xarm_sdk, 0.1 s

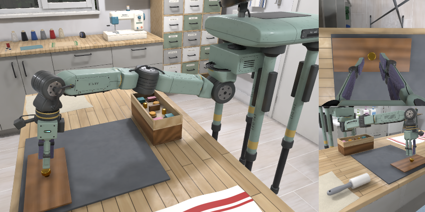R 956 131 89, 21 0 -98, 0 -100 0, 40. Base. Camera 871 841 585, -35 -82 -45, -92 39 0
arm.set_servo_cartesian([955.6, 130.6, 88.7, 179.8, -12.1, 0.0])
arm.set_gripper_position(285)
base.move(0.0, 0.0, 0.0)

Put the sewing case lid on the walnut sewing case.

arm.set_servo_cartesian([957.9, 130.8, 79.7, 179.9, -12.1, 0.0])
base.move(-0.2, 0.1, 0.0)
